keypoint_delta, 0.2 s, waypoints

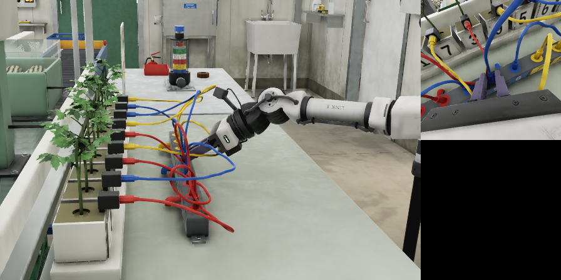R -42 369 1108, -83 55 11, 13 0 99, 19. Base. Camera 432, 0 29 96, 100 -2 0

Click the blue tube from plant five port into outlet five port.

R500500500499500493501500507 B500500500
